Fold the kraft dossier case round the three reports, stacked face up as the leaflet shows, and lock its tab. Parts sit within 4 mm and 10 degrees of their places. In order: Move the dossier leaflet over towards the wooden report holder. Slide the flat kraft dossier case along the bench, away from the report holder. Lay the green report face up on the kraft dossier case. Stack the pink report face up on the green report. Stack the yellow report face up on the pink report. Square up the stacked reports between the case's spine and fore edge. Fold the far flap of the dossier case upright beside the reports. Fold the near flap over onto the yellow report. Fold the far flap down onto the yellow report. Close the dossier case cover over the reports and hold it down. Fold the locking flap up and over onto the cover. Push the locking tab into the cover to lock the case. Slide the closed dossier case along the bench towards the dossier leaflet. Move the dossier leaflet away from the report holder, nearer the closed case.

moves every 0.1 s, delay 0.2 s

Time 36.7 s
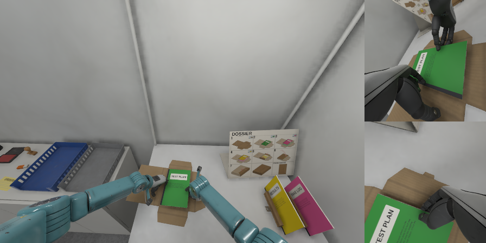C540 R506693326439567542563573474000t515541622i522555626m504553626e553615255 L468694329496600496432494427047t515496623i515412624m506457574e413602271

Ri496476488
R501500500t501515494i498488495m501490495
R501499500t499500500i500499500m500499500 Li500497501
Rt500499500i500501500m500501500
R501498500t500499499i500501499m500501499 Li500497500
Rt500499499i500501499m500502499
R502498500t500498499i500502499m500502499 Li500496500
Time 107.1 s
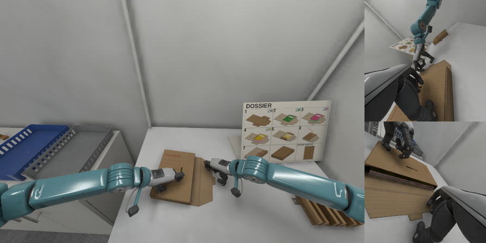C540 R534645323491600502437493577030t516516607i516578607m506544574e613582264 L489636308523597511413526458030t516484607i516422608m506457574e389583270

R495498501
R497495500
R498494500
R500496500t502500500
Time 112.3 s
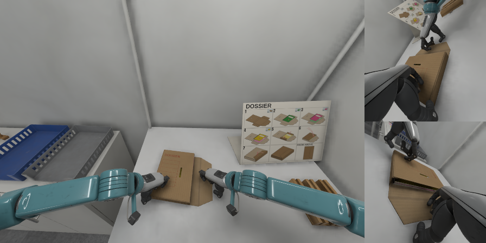C540 R527646311490600502437493577030t515516607i516578607m506544574e612586261 L473638302497600496431495428030t516484607i516422608m506457574e388584266

hold
R501498500t502501499
R505499499t502502499 Li499498501
R506502499
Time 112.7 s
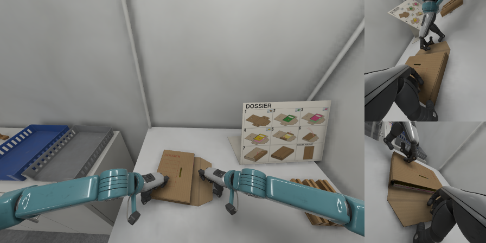C540 R527645311491600501437493577031t515515607i516578607m506544574e612586261 L473638302497600496431495428030t516484607i516423607m506457574e388584266

R504506500
R500507500t499499500
R497504501
R495501501
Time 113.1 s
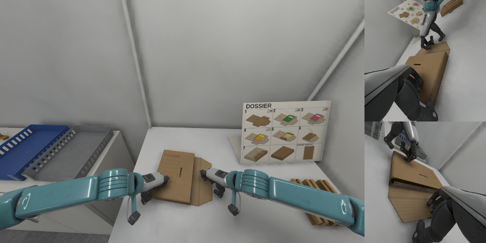C540 R529645311490600501437493577029t517517606i516578607m506544574e613585260 L473638302497600496431495428030t516484607i516422607m506457574e388584266

R493502502
R494500501
R497498501
R498494501
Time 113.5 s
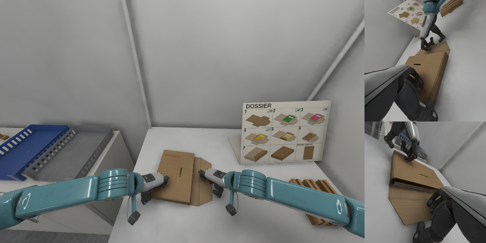C540 R527646311490600501437493577029t515516607i516578607m506544574e612587261 L473638302497600496431495428030t516484607i516422607m506457574e388584266

R498491501t502500500 Li499498502
R497488500
R495484501t502500500
R492480501e499493510
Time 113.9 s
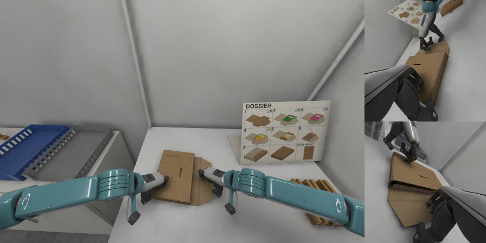C540 R526645311491600501437493577030t515516607i516578607m506544574e612586262 L473638302497600496431495428030t516484607i516422607m506457574e387584266

R489476502t503500500
R485476502t503501500 Li499497502
R480476503
R476479503
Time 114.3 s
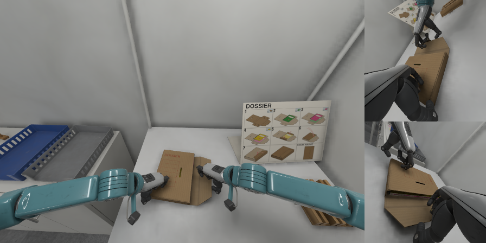C540 R524637312491600502437493577031t515515607i516578607m506544574e612584265 L473638302497600496431495428030t516484607i516423607m506457574e387584266

R472484504
R469490505
R467495505
R468499505
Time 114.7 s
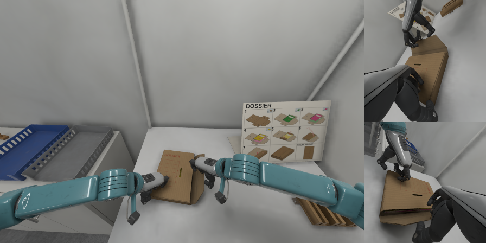C540 R515628313490600501437493577030t516516607i516578607m506544574e605584272 L473638302497600497431495428030t516484607i516422608m506457574e387584266

R472502504t500500499
R479505504
R486508502
R492508501
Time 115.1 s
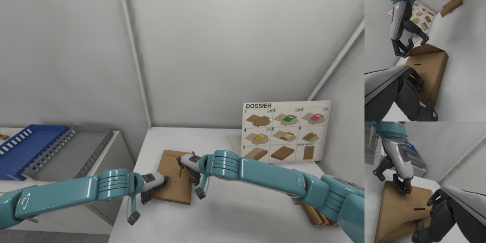C540 R502627315491600501437493577030t517516607i516578607m506544574e594588278 L473638302497600497431495428030t516484607i516422608m506457574e388584266

R496506501
R498504501
Rt499500500 Li499497501
Rt499499500
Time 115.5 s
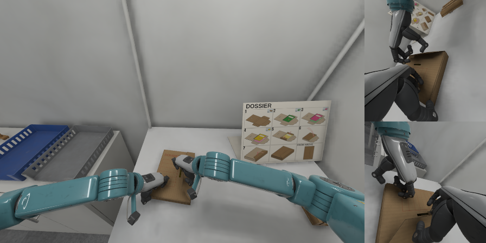C540 R498630315490600501437493577029t517517607i516578607m506544574e590590279 L473638302497600497431495428030t516484607i516422608m506457574e388584266

hold
hold
R498506502499505495500 L499503500
R496511503497511490500 L498504500
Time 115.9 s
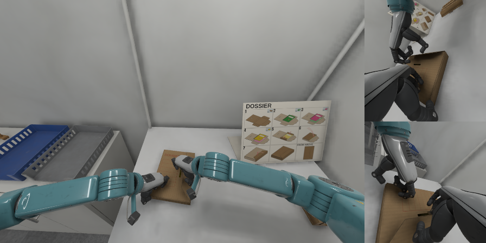C540 R498630316490600501437493577030t516516607i516578607m506544574e589590279 L473638302497600496431495428030t516484607i516422607m506457574e388584266

R495513503495513490500e474503510 L496504501
R497512503494514493500 L495504501i500498501
R499510503493515495500
R501508503493515497500 L498504501
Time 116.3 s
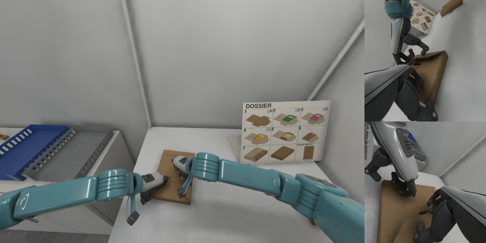C540 R497633316501600498446502584030t516516607i516578607m506544574e582592281 L473638302497600497431496428031t516484607i516421607m506457574e387584266

R502506502496512498500
R502504502500508500500 L499504500i499499502
R500503501503503501500 L500504500
R499502500504499501500 L502504500
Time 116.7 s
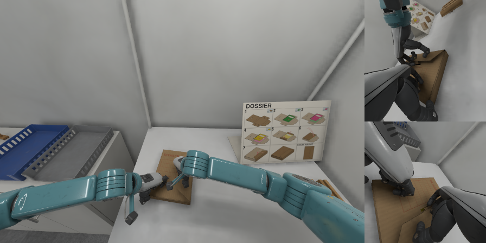C540 R498636317504599488465513593030t516516607i516578607m506544574e576593282 L472638302497600496431496428031t516484607i516421607m506457574e386583265

R498501500505495501500 L503504500
R497500500505493502500 L505504499
R497499500505493502500 L506504498
R498500499505493502500 L506504498i499497503
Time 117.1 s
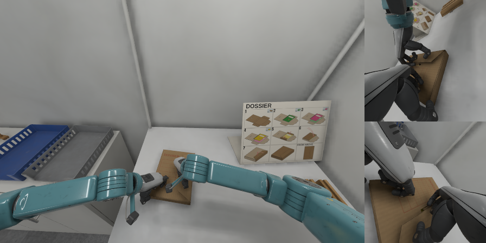C540 R498637317503600492466508594030t516516607i516578607m506544574e577594281 L473638302497600497431496428030t516484607i516422607m506457574e387584266

R498500500504495502500 L505504498
R498500500503497502500 L504505498
R499501500 L504505498
R499502500502499501500 Li499495503
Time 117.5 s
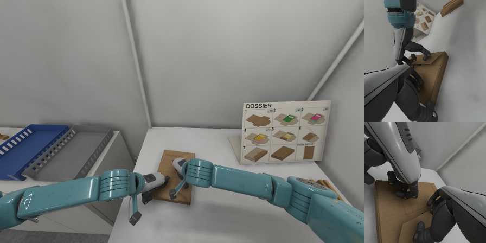C540 R496637317500600500456500590030t516516607i516578607m506544574e579594280 L474638302497600497431496427030t516484607i516423607m506457574e388585266

R499503500502500501500
R500503500502500502500t501500500
R500503501503500502500 Li499494503
hold
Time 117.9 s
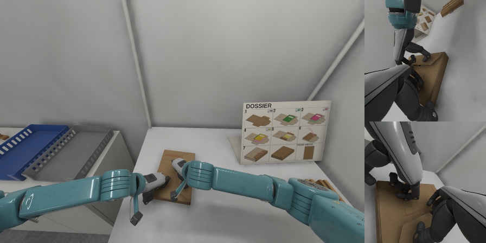C540 R496637317499600503455497589030t515516607i516578607m506544574e580595279 L475638302497600497431496427029t516484607i516424607m506457574e389585267

R499502500503500501500 Li498493502
hold
R500500500
R501498501498500500500
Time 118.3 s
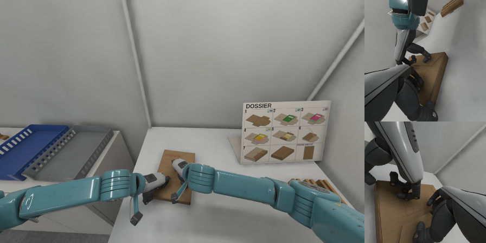C540 R496637317497600506455493589030t516516607i516578607m506544574e581596278 L475638302497600497431496427030t516484607i516423607m506457574e389585267

R501495501498500499500 Li498493503
R502493501498499499500
R501494500
R501497500499499499500
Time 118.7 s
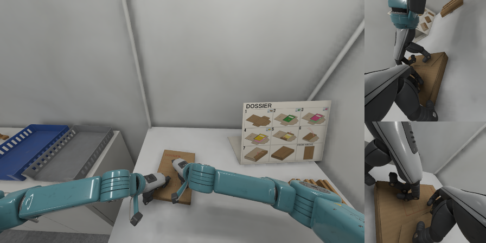C540 R496636317497600505455494589030t516516607i516578607m506544574e581595279 L475638301497600497431496427030t516484607i516423607m506457574e389585267

R500499500499499499500
R500500501 Li498493503
hold
Li498492503
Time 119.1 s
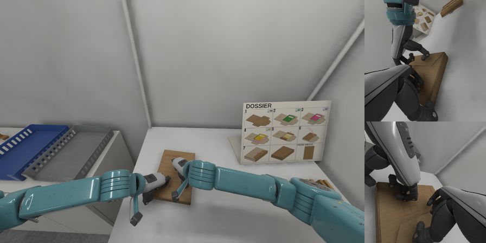C540 R496635317498600504453496588030t516516607i516578607m506544574e581594280 L475638301497600497431496427030t516484607i516423607m506457574e389585267

hold
R501496500t499494507i499505508 L502498499t500505507i498484510
R502488500500502501500t499490513i499511516e502494504 L502486500t499509513i498476516
R507486501500506502500t501490514i500507514 L499481504499498499500t502510514i500485515
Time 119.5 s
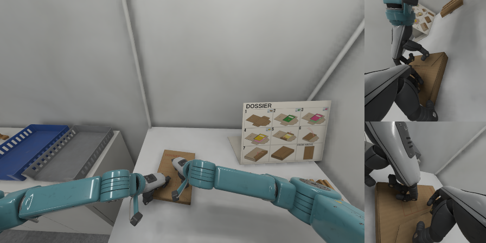C540 R496635317498600503453496588030t516516607i516578608m506544574e581594280 L475638301497600497431496427031t516485607i516422608m506457574e389585267

R512492501499511503500t500494509 L496486511498493497500t500506509i502495508
R516498500498515504500t499498504i500501502 L494492517498488494500t499502504i501507502
R517501500498516504500 L492499521497485492500i500507500e494496496
R518502501499517504500t499500500 L491503522497484490500t499501500
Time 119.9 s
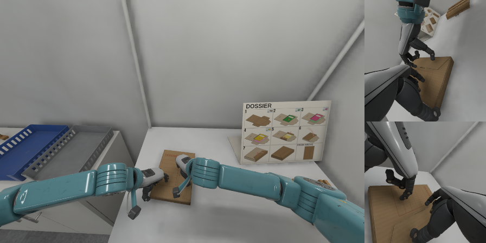C540 R500631317495600503463496593046t516504623i515587624m506544574e583593279 L474632304501600495436497423050t516495623i515405625m506457574e388583267

R518503501499517504500t500499500 L490502523498484490500i500502499
R517502500498517504500 L490501522498483491500t500501500
R517502500498516504500 L491501522497483491500
R518503500499516504500 L491501522497483491500
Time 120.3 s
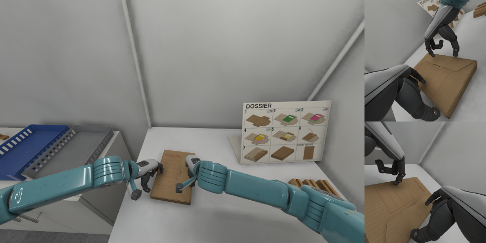C540 R507631317490599503487496599047t515504623i515589624m506544574e586596275 L471632313516599493455501411047t515496623i515411624m506457574e385582265

R518505500499516504500e507505491 L490501521498484491500
R513508500499513504500e505504493 L492505518498486492500
R507514500499508502500 L495513512499490494500
R502518500 L498519507500494497500
